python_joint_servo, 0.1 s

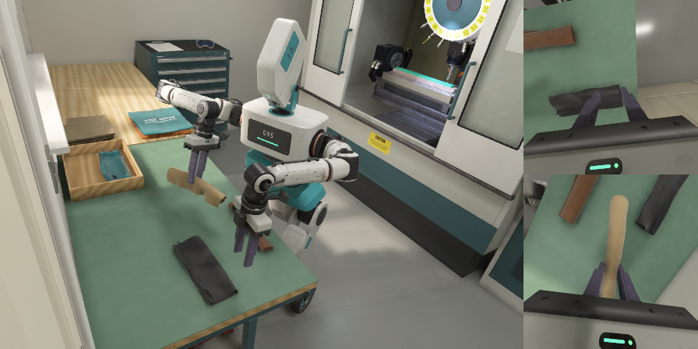R joints 114 35 -91 114 -82 91 -11, 435 -113 140, 27 0 -96, 96 0 27, 29. L joints 111 30 -106 57 109 -90 2, 607 253 122, 7 -7 -100, 39 92 -4, 50. Torso joints 227. Base. Camera 1214 687 837, -72 -47 -51, -59 80 8
right.servo_j([1.997, 0.615, -1.587, 1.989, -1.430, 1.582, -0.198])
right.gripper.move(0.029)
left.servo_j([1.931, 0.528, -1.843, 0.996, 1.909, -1.577, 0.038])
left.gripper.move(0.050)
torso.move(0.227)
base.move(0.000, 0.000, 0.000)

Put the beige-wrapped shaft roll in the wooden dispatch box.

right.servo_j([2.000, 0.616, -1.584, 1.990, -1.428, 1.583, -0.197])
right.gripper.move(0.020)
left.servo_j([1.931, 0.530, -1.843, 0.999, 1.909, -1.577, 0.039])
base.move(0.009, 0.000, 0.000)
